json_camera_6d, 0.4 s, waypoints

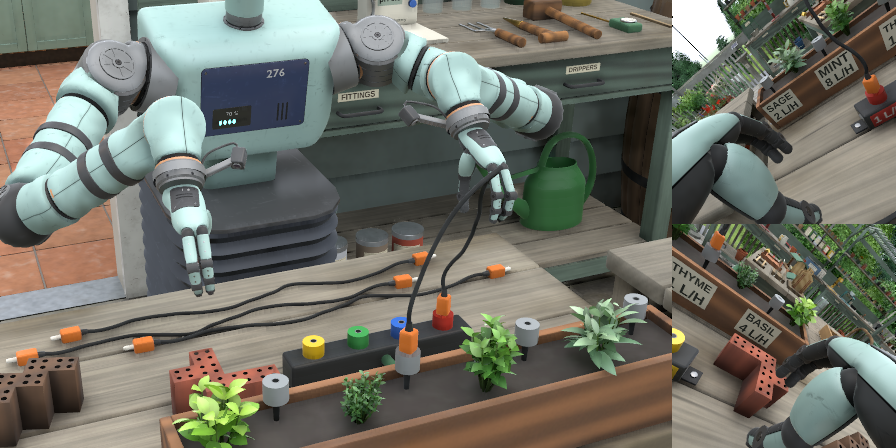R -161 66 1174, 13 96 25, 10 24 -97, 52, tips 13 7 104, 20 72 105, 5 72 105. L 205 -20 1363, -5 97 23, -59 -21 78, 52, tips 13 -7 105, 20 -72 106, 6 -72 105. Camera 684, 1 -91 -42
{"right": {"position": [-0.161, 0.066, 1.174], "rotation": [0.986, -0.152, 0.069, 0.105, 0.240, -0.965], "gripper": 0.052, "thumb": [0.013, 0.007, 0.104], "index": [0.020, 0.072, 0.105], "middle": [0.005, 0.072, 0.105]}, "left": {"position": [0.205, -0.020, 1.363], "rotation": [-0.808, 0.097, -0.581, -0.587, -0.214, 0.781], "gripper": 0.052, "thumb": [0.013, -0.007, 0.105], "index": [0.020, -0.072, 0.106], "middle": [0.006, -0.072, 0.105]}}

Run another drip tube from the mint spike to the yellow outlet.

{"right": {"position": [-0.242, 0.089, 1.221], "rotation": [0.901, 0.123, 0.416, 0.347, 0.369, -0.862], "gripper": 0.052, "thumb": [0.013, 0.007, 0.104], "index": [0.019, 0.072, 0.105], "middle": [0.006, 0.072, 0.105]}, "left": {"position": [0.235, 0.005, 1.409], "rotation": [-0.871, 0.391, -0.297, -0.441, -0.358, 0.823], "gripper": 0.052, "thumb": [0.013, -0.007, 0.105], "index": [0.020, -0.072, 0.106], "middle": [0.005, -0.072, 0.105]}}
